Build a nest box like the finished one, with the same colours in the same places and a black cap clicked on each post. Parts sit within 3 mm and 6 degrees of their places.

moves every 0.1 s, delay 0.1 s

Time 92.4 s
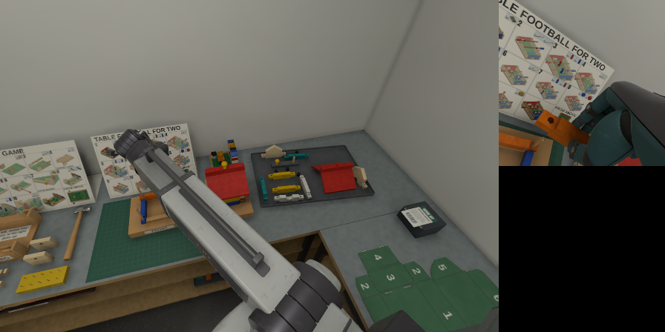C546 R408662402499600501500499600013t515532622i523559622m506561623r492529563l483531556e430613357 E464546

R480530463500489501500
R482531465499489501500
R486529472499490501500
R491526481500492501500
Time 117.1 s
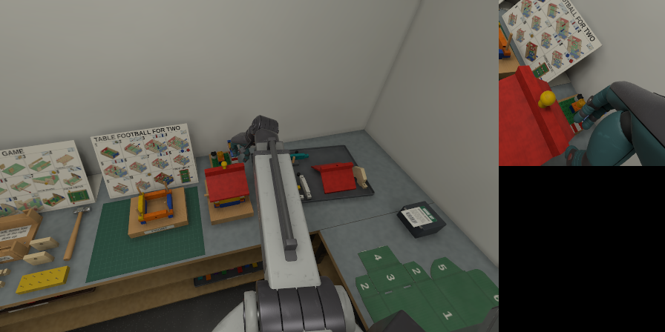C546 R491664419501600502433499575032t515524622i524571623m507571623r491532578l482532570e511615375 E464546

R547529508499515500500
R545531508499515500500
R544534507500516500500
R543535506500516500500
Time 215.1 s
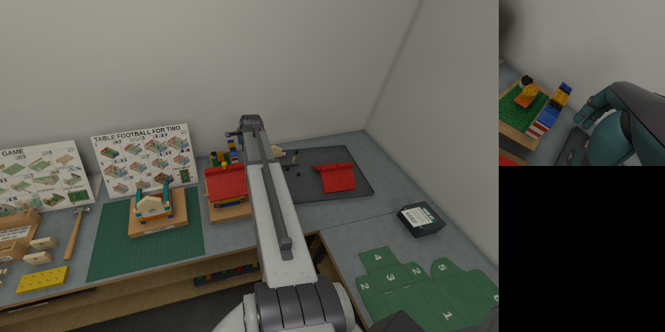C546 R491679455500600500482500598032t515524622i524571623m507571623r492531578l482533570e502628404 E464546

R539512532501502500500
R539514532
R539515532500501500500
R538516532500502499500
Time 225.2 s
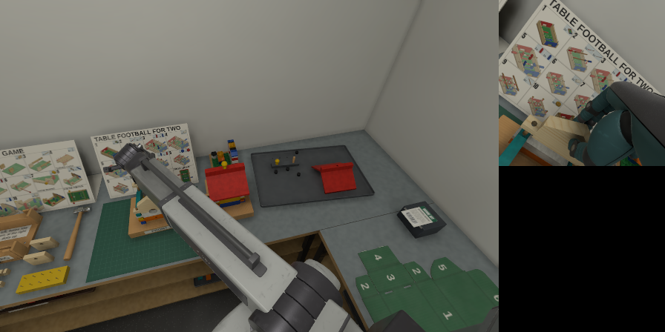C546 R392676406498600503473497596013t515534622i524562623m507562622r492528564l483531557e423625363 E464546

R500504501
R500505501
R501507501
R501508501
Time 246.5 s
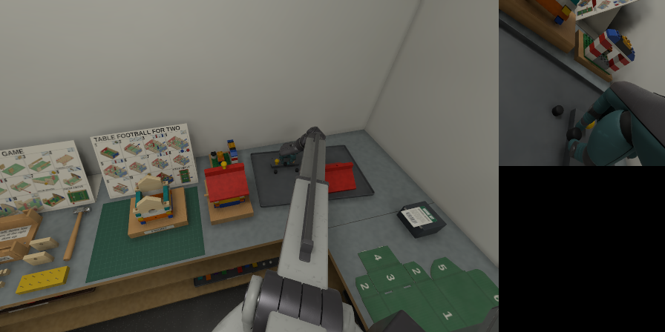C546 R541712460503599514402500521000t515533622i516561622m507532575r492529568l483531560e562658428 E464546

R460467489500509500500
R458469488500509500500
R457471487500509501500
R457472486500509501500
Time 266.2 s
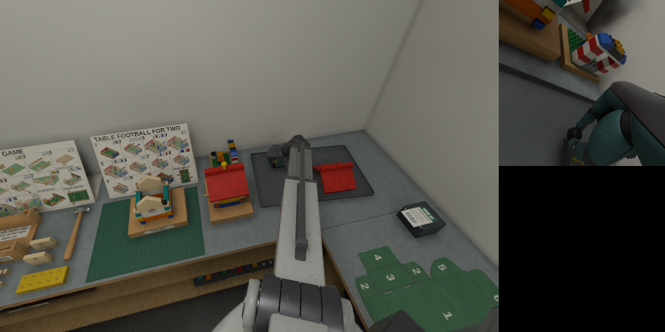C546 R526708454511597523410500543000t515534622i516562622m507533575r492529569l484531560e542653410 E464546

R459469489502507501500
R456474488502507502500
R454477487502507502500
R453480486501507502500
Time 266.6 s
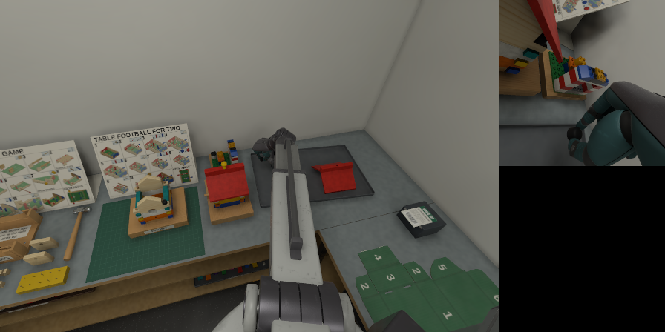C546 R509694449512596524415497553000t515534622i516562622m507533575r492529569l484531560e526641401 E464546

R452482486502507502500
R452485486502506503500
R452487485502506503500
R451489484501507502500
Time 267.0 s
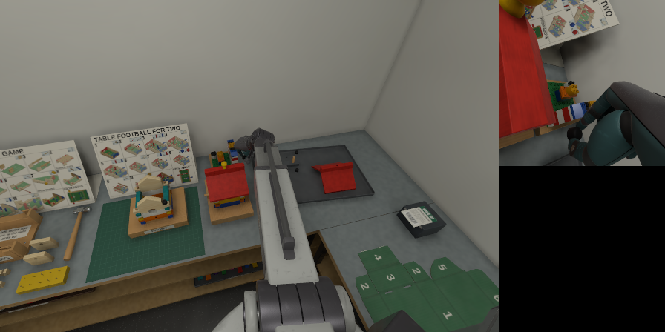C546 R488686442512596525421494561000t515534622i516562622m507533575r492529569l484531560e508635391 E464546

R451490483501507502500
R451491483501506502500
R451492482501506502500
R451493482500507502500
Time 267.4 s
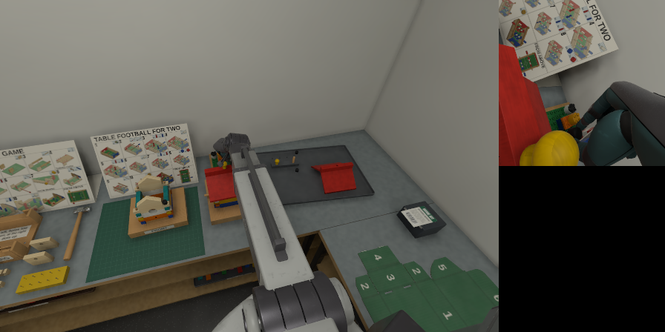C546 R467681435512596526428490569000t515534622i516562622m507533575r492529569l484531560e489632381 E464546

R452494481499507502500
R452494480499506501500
R452495479499506501500
R453496478499507500500
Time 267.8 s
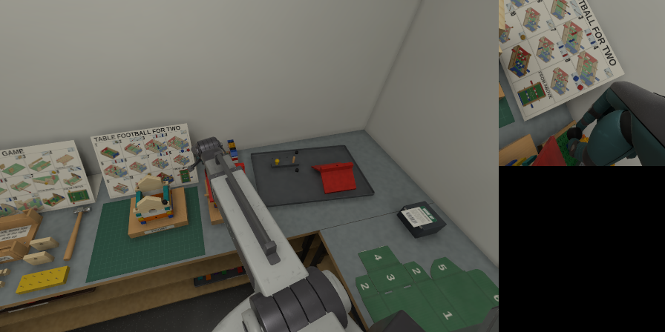C546 R445678426513596524436489576000t515534622i516562622m507533575r492529569l484531560e470629372 E464546

R453496478498507500500
R454497477497507500500
R454498475497507499500
R455498473497507499500
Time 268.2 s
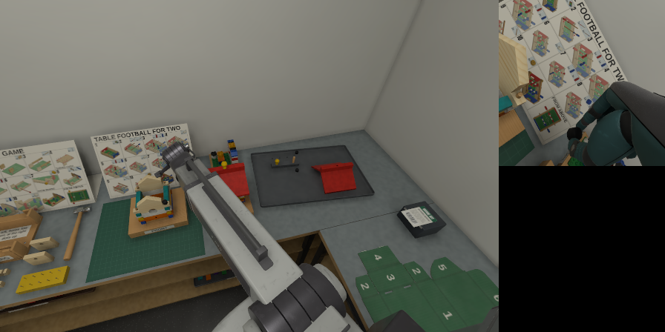C546 R425676415516597521444492583000t515534622i516562622m507533575r492529569l484531560e450627364 E464546

R456498472497507499500
R458499471497507498500
R459501469496507498500
R461503466497508498500
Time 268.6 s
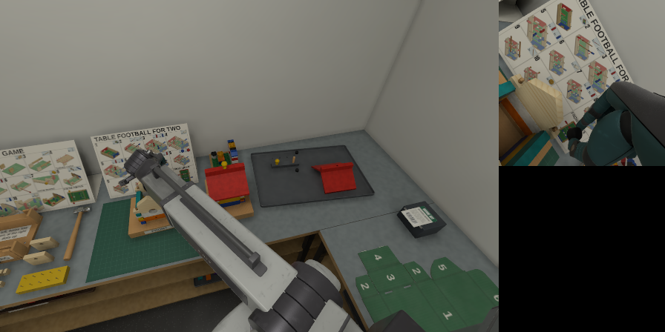C546 R405675402521597515454496589000t515534622i516562622m507533575r492529569l484531560e430626355 E464546

R464505464497508498500
R470510463497508499500
R476515465498508499500
R484520473499506499500
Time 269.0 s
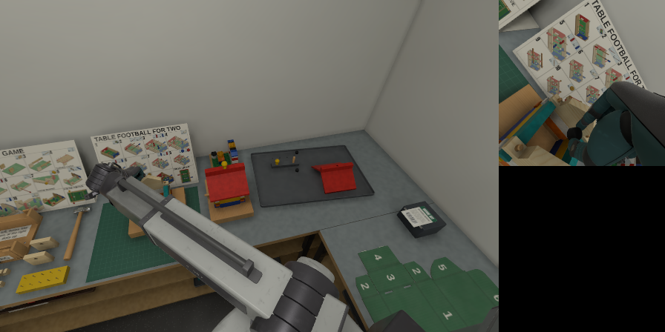C546 R390678385525597508465501594000t515534622i516562622m507533575r492529569l484531560e412627343 E464546

R491522482499504500500
R497519491
R500512498
R501506501
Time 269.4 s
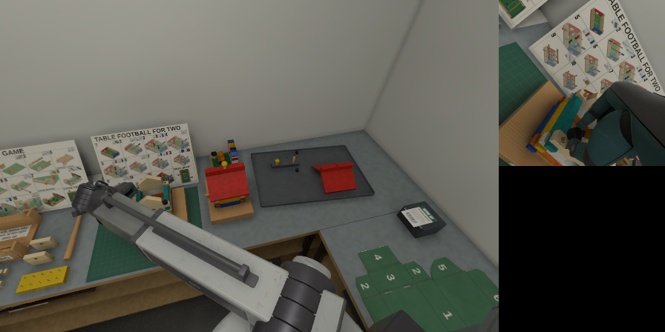C546 R385686376526596506472502596000t515534622i516562622m507533575r492529569l484531560e405634336 E464546

hold
hold
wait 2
R501500502
R502500502
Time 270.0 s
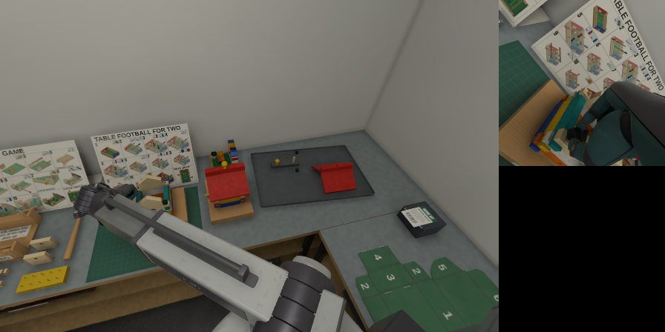C546 R385688376526596506472502596000t515534622i516562622m507533575r492529569l484531560e406635336 E464546

hold
hold
hold
R503501501t501509497i501493498m500500498r500500497l500500499
R505502501i501492498m500500497
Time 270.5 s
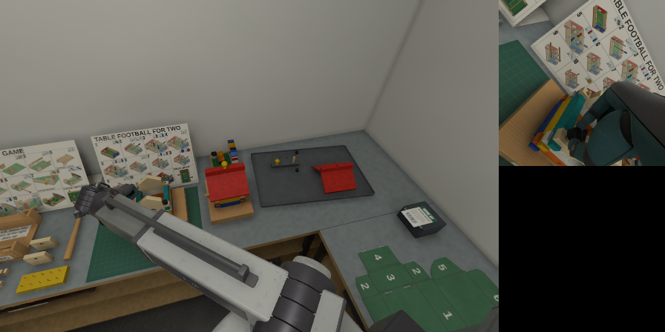C546 R386688376526596506472502596000t515534622i516563622m507533575r492529569l484531560e406635336 E464546

R504502501t501510497i501491498m500500496r500500496l500500498
R502502502r500500496
R501503502
R501503502
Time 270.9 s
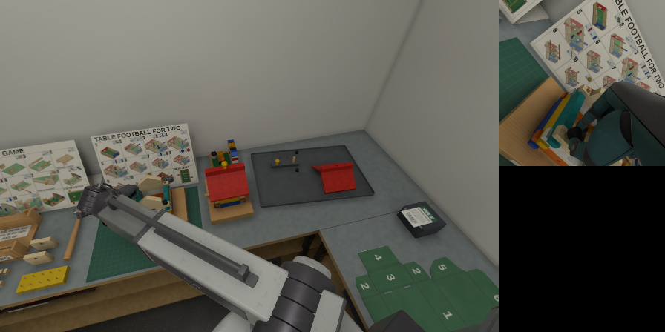C546 R387689377526596506472502596000t515535622i516563622m507533571r492529565l483531557e407636336 E464546

R501503502
R500504502
hold
hold
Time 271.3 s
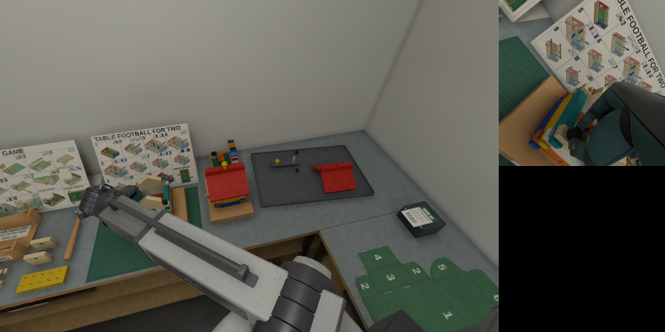C546 R387691377526596506472502596000t515535622i516562622m507533571r492529565l483531557e407637337 E464546

hold
R501502501
R501503501t501507498i501493499m500500499l501500500
Rt500502500i500498500r500500499l501500500
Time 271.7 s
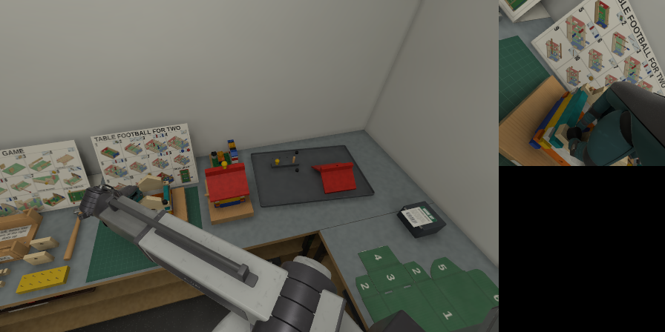C546 R387691377526596506472502596000t515535622i516562622m507533571r492529565l483531557e407637337 E464546

Rt500499500i500501500m500500501r500500501l500500501
Rm500500501r500500501l500500501
Rt500500499i500501500r499500500
R500501501t500499500i500501500r500500499
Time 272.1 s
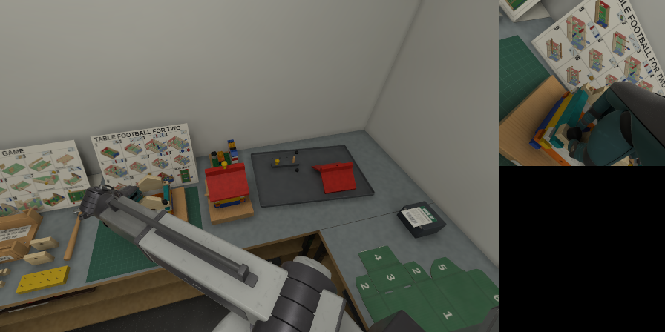C546 R387691377526596506472502596000t514533622i516564622m507533571r492529566l483531557e407638337 E464546

Rt500497500i499503500
Rt500493500i499505500m500501503r500500503l500500502
Rt501494500m500499507r500500505l500499506
Rt501497500i500502500m500501506r499502509l500501506
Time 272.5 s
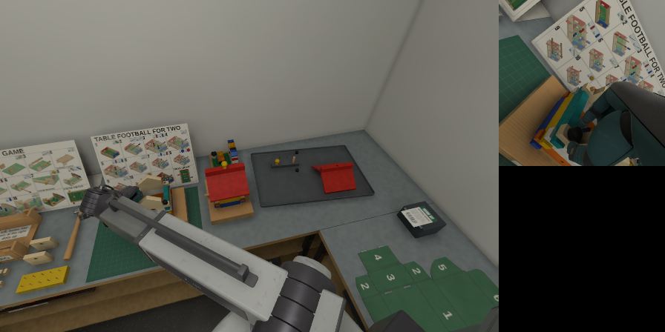C546 R387692377526596506472502596007t514529622i515567623m507533573r492528567l483531558e407638336 E464546

Rm500500508l500500507
Rm500500506r499502505l500502508
Rm499501506r500501504
hold
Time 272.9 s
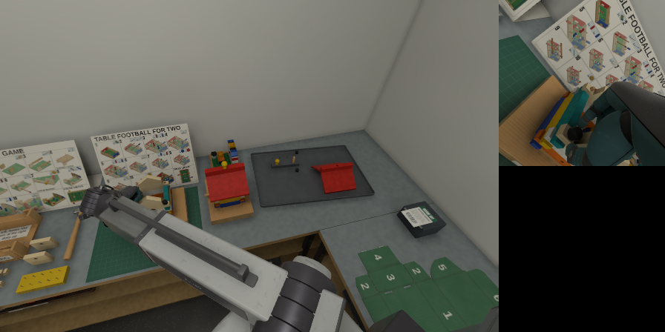C546 R387692377526596506472502596009t515527622i515568623m507533582r491531576l482531567e407638336 E464546

hold
R501495501m500501502l500500502
R501490502m500501502
R500490504m500502502
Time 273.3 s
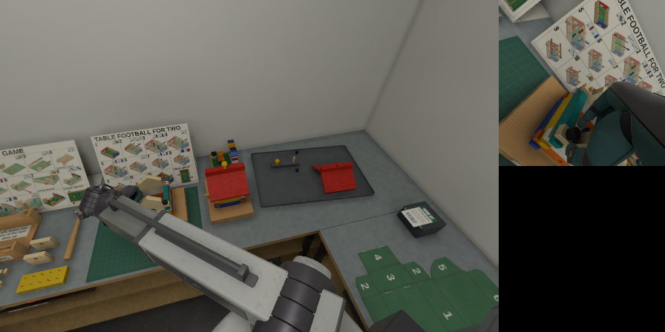C546 R387690377526596506472502596009t515527622i515568623m506535585r491531578l482532570e407637336 E464546

R498492506
R496495509
R496498512
R497501510
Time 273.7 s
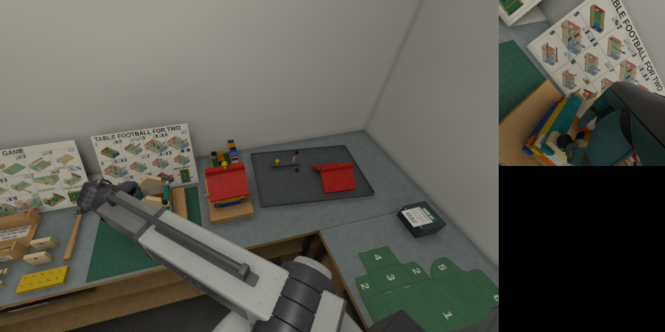C546 R386687379526596506472502596010t515527622i515568623m506536587r491531579l482532570e406634338 E464546

R498503507
R499506504
R500508502
R501510501
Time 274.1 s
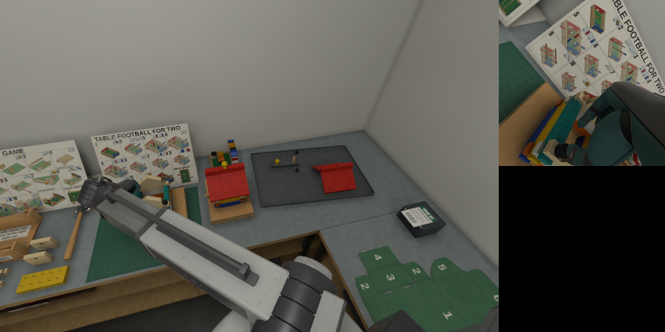C546 R384688382526596505472502596010t514527622i515568623m506536587r491531579l482532570e404635341 E464546

R501512502
Rt503499501
Rt505498502
R503507503
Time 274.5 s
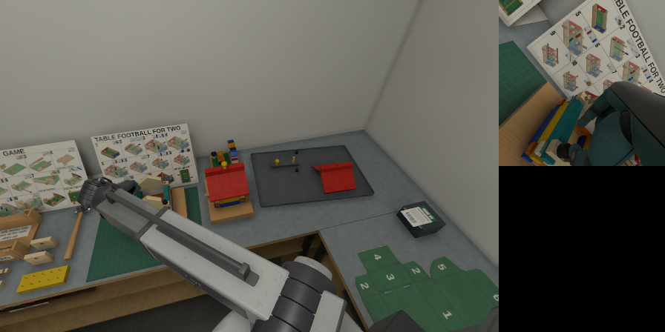C546 R385687382526596504472503596009t511528620i515568623m506536587r491531579l482532570e405634342 E464546

R503503502t507498502
R502500502t506499502
R502497500t506499502
R503497496
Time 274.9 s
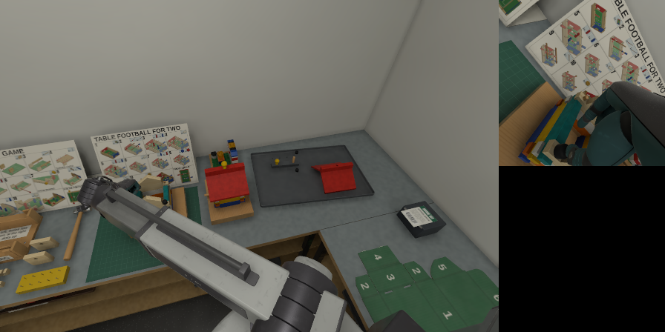C546 R386686382526596505472503596011t515526622i515568623m506536587r491531579l482532570e406633342 E464546

R504498492t502500500
R504501490t498501499
R504504490t497501499
R503507494t497501499
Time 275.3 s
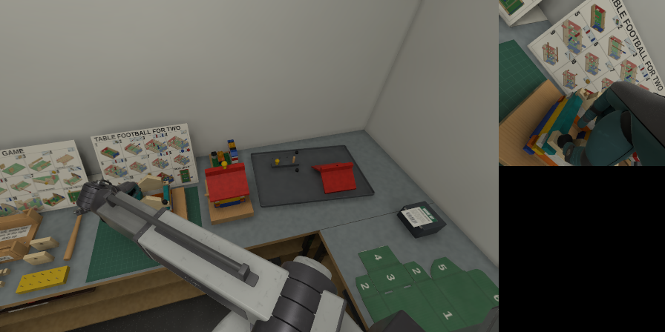C546 R386688378526596506472502596011t518527622i515568623m506536587r491531579l482532570e406635338 E464546

R501509497t498502500i500501500
R501509499t499505500i500498500
R501508501i500494500
R501505502t500505500i501492499
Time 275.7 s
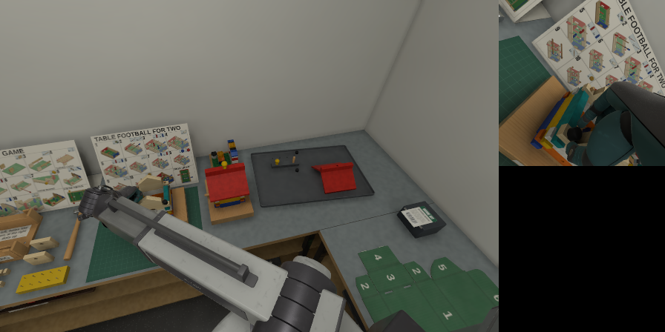C546 R387692376526596506472502596007t515530622i515567623m506536587r491531579l482532570e407638336 E464546

Rt499504500i500498500
R500500501t500500499i500502500r500500499
Rt500504498i500498499m500499499r500500498l500500499
Rt501509497i501492499m500498496r500499496l501499497
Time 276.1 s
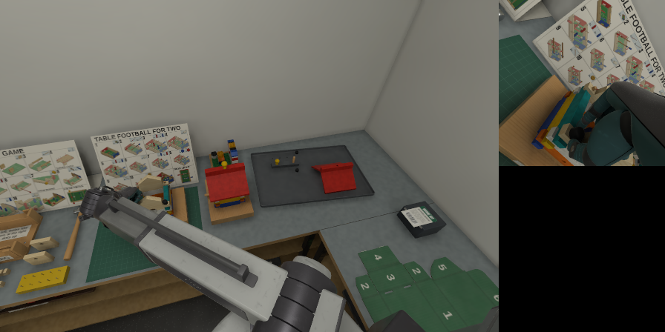C546 R387692376526596506472502596003t515533622i515565622m506536587r491531579l482532570e407639336 E464546

Rt501511496i501489498l502499496
R500499501t501510497m500498496r500499496l502500496
R500498501t501511497i502489498m501498496r500499496l502500496
R501497501t501512496i502489497m501498496r500499496l501499496
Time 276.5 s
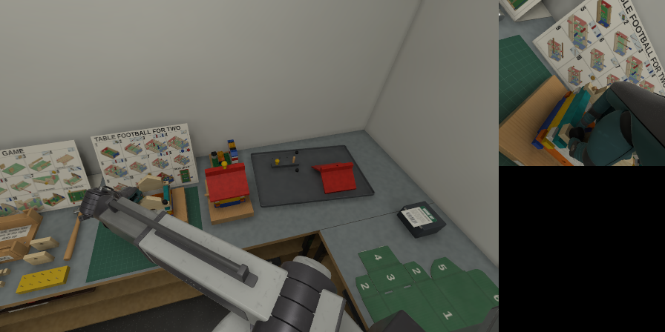C546 R387692376526596506472502596000t515535621i516562622m506534582r492530575l483531566e407639336 E464546

R501497501m500499496r500499496l501499496
Rm500499496r500499496l501499496
Rm500499496r500499496
Rm500499496r500499496l500500498
Rm500499496r500499496
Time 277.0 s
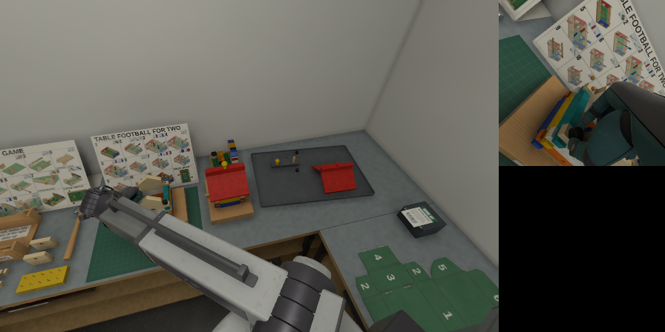C546 R387692376526596506472502596000t516535622i516562622m507532576r492528569l484530560e407638336 E464546

Rt500509497i501492498m500500498
Rt500503499i500497499m500500501r500501500
Rt500499500i500501500m500500502r500501502l501500501
Rm500500502
Rt500499500i500501500r500500501
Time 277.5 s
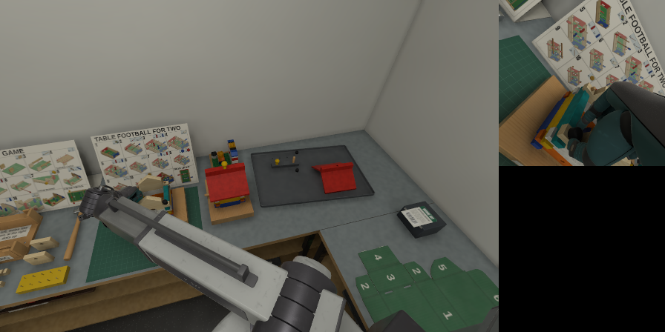C546 R387692376526596506472502596000t516533622i516564622m507532575r492529569l484530559e407638336 E464546

hold
R500499501t500499500i500501500
R500494501t500497500i500503500
R501488501
R505479502t500494500i500504501m500502505r500501503l499501505
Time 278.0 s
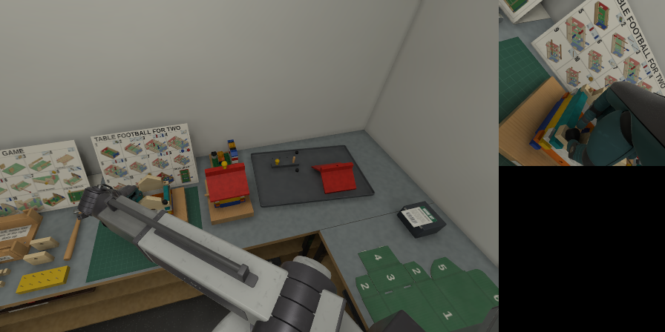C546 R387690376526596506472502596003t516531622i516566622m507532576r492529570l484530559e407637336 E464546

R510470504t500495500i499503501m500502506r499502505l499500505
R521467508r499502505l499502508
R531467513m500501503
R539471516500499500500m499501503r500501503l499501505
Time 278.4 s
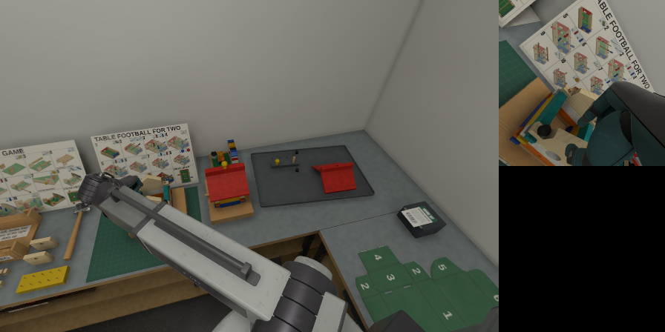C546 R393677379525597506472502596011t515526622i515570623m507534581r491530575l483531566e412627337 E464546

R543474518t500499500m499501503
R544477519m500501503l500501502
R545480521499499499500m500501503r500500501l500501502
R546483522m500501502
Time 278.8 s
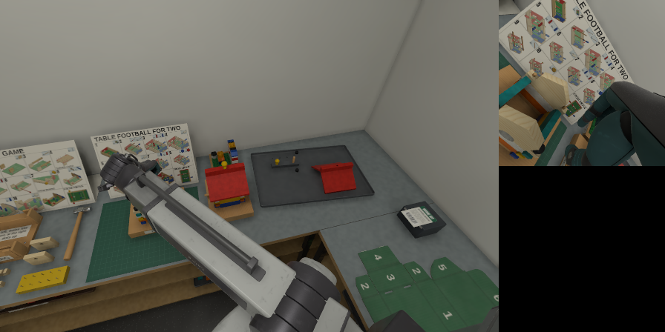C546 R412665386525597506470502595012t515525622i515570623m506535585r491531577l482532569e428617342 E464546

R546485522m500501502
R546488522m500501501
R547489523500499499500
R547491523
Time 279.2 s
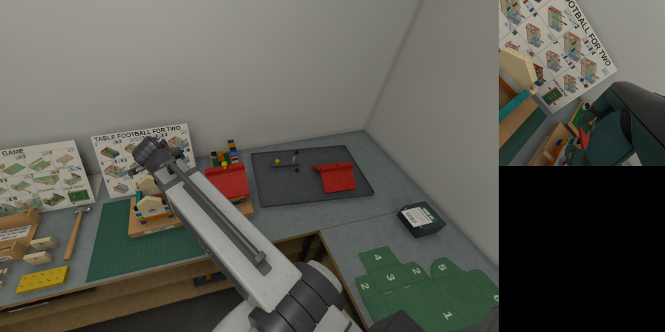C546 R432659396525597505469503595013t515525622i515570623m506536587r491531578l482532570e446611349 E464546

R547493524
R547495524
R547497524500499499500
R547500524
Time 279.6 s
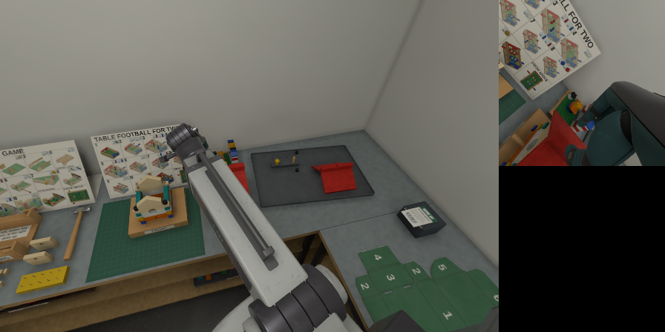C546 R453656406526596505468504595013t515525622i515570623m506536587r491531578l482532570e464609357 E464546

R547502524
R547503524500500500500
R547505524
R546507524501499500500
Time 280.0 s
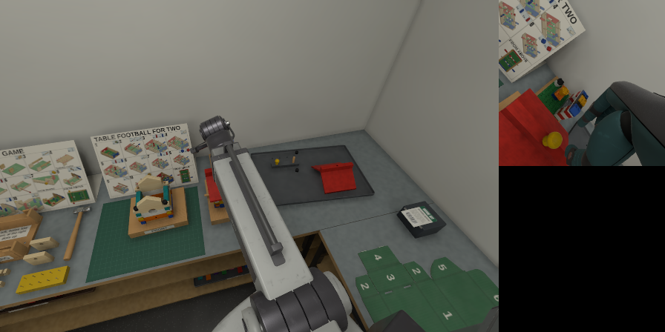C546 R474657417526597505467504594013t515525622i515570623m506536587r491531578l482532570e481609365 E464546

R546509524
R546511524
R545513524
R544515523501499499500
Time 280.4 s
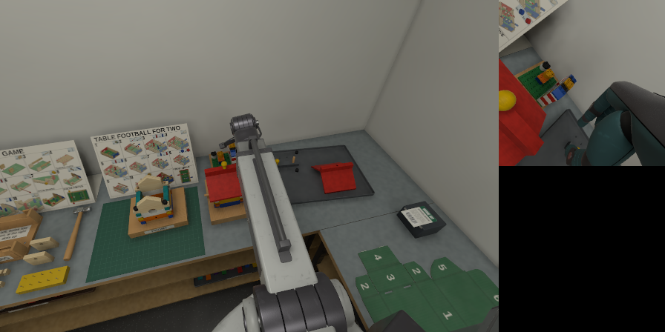C546 R495661427525597505466503594013t515525622i515570623m506536587r491531578l482532570e497612374 E464546

R544517522
R543519522501500500500
R542521522
R541524521501499500500
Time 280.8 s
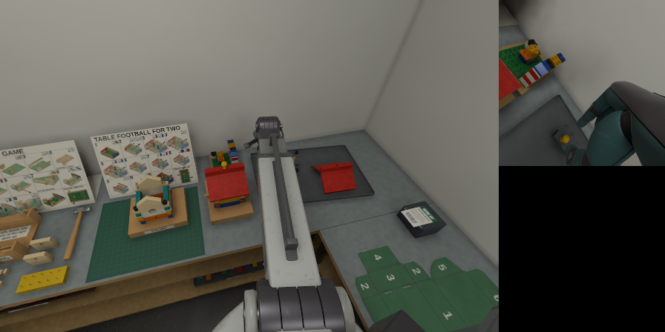C546 R514669437525597507466502594013t515525622i515570623m506536587r491531578l482532570e513618383 E464546

R541525521
R540527520501500500500
R538529520501500500500
R537531519501499500500
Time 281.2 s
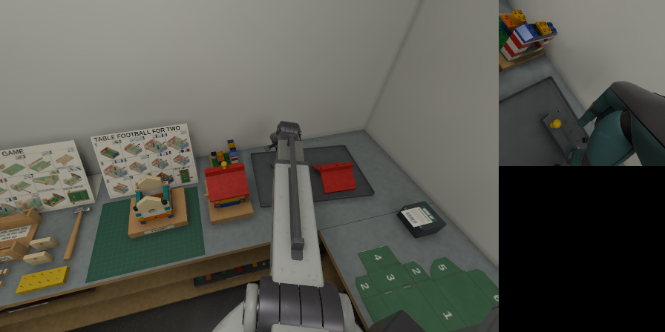C546 R532681446524597508465501594013t515525622i515570623m506536587r491531578l482532570e529628392 E464546

R536534518
R533536516
R531537516
R529539514
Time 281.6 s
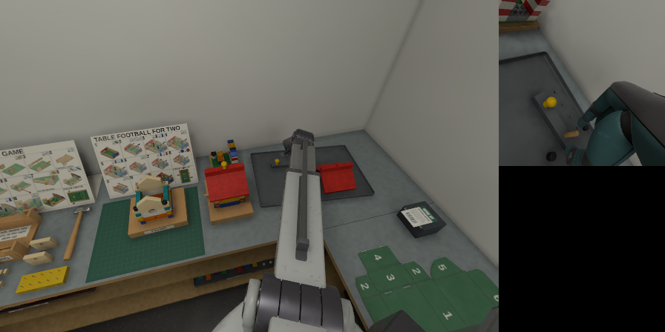C546 R548696454524597508464501593013t515525622i515570623m506536587r491531578l482532570e543641400 E464546

R526540512501499500500
R519536509
R512530506
R506520503
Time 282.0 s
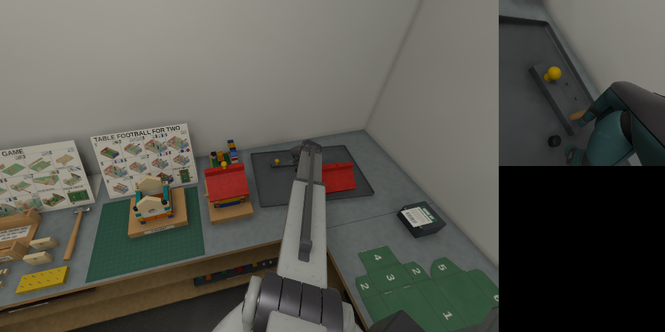C546 R558713459523597510463500593013t515525622i515570623m506536587r491531578l482532570e553656406 E464546

R502512501
R500506501
hold
hold
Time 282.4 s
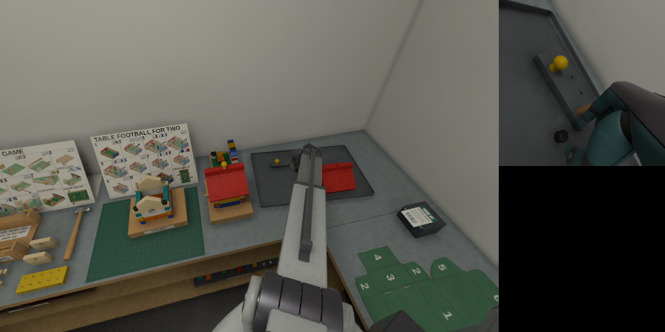C546 R560718459524597510463500593013t515525622i515570623m506536587r491531578l482532570e555661407 E464546

hold
hold
hold
R498500499
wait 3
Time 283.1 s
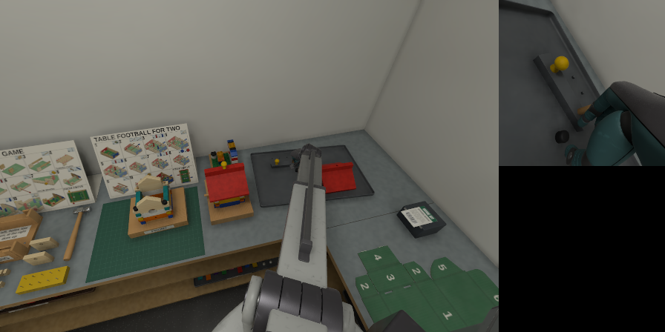C546 R559718459524597510463500593013t515525622i515570623m506536587r491531578l482532570e554661407 E464546

R499504501
R499508500
R499512500
R500514501t500501500i500496499
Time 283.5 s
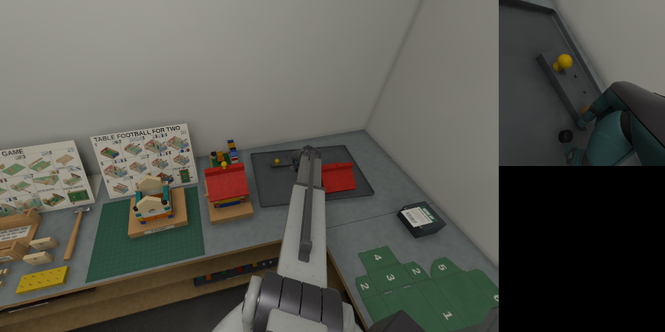C546 R559721459524597510463500593013t515525622i515570623m506536587r491531578l482532570e554663407 E464546

R500512501t500505500i501493499
R499509500t500508500
R499505500t499504500
Rt500504500i500496500
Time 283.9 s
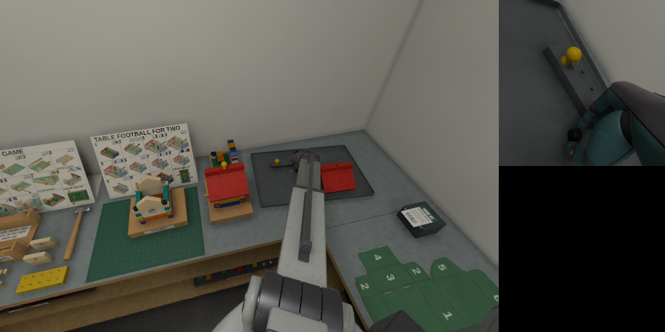C546 R559725459524597510463500593005t515530622i516563622m506536587r491531578l482532570e554667407 E464546

Rt500504500
Ri499502500
Rt501503499
Rt501507498i500497500m500499497r500499497l501500498
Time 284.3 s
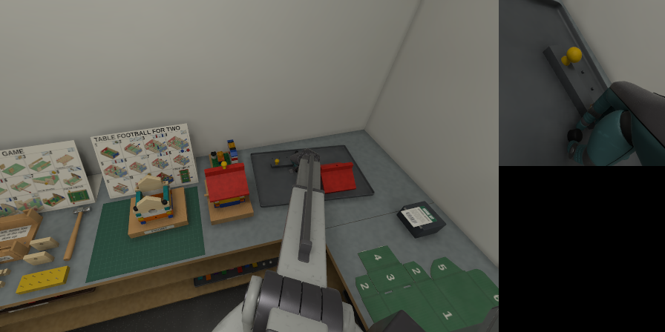C546 R559725459524597509463500593003t514531622i516563622m506536587r491531578l482532570e554667407 E464546

Rt501509498i501493499m500498496r500499496l501499496
Rm500498496r500499496l502499496
R499499501m500498496r500499496l501499496
R499498501t502508498m500498496r500499496l501499496
